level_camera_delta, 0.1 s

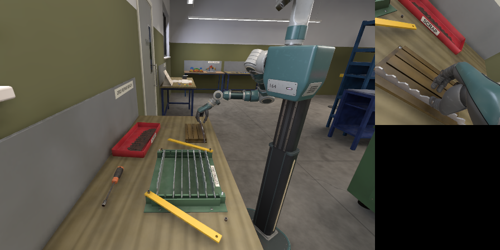R 118 458 1197, -1 100 0, -100 -1 -4, 15, tips 15 32 124, 24 62 126, 7 62 125, -10 40 66, -21 39 59. Base. Camera 553, 1 38 93, 100 -2 0

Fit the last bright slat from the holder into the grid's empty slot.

R502509502500499499501t500500500i500500500r500500500l500500500 B500500500
